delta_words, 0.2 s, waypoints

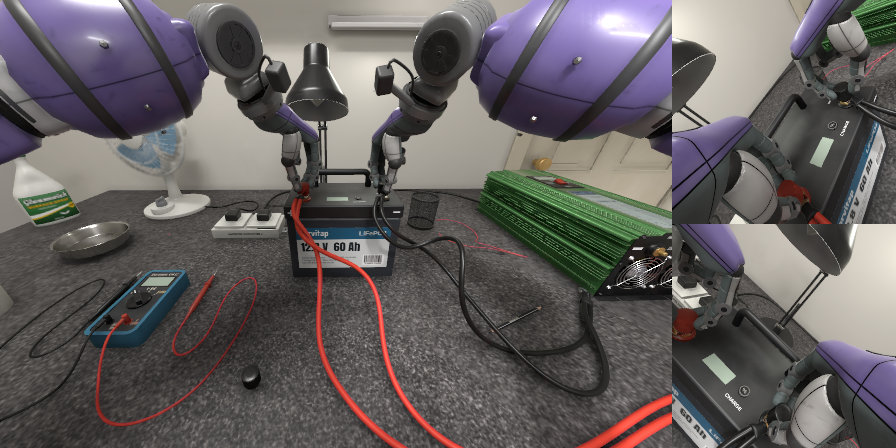R 93 138 414, 0 100 -1, -25 1 97, 14, tips 16 33 124, 24 62 124, 6 63 125, -10 41 58. L -64 135 411, -1 100 0, -54 -1 -84, 14, tips 16 -33 124, 24 -62 125, 6 -62 125, -10 -41 58. Base. Head 0 29. Camera 348, 0 48 88, 100 0 0

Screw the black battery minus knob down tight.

R right 1 up 1 away 1 cw 48 close 14t502517494i499494498m500490496r500501498 L right 2 near 1 cw 48 close 14t500486495i499508497m500507497r500500499 B500500500
